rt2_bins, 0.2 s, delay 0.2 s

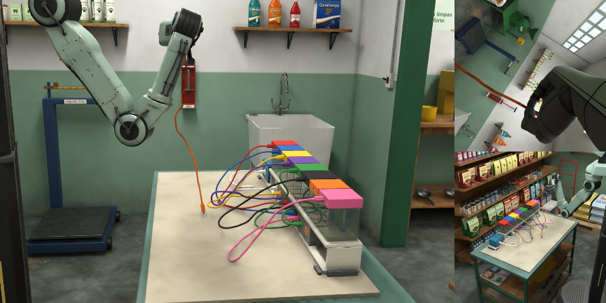R 485 64 583, 69 71 -14, -72 70 0, 0, tips 24 46 129, 25 63 132, 8 54 76, -13 51 67. Base. Camera 31 -1440 595, 37 90 -24, 93 -37 2

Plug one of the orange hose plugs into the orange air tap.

0 125 147 129 130 127 136 255 127 123 132 127 132 132 128 128 128 128 128 128 128 128 128
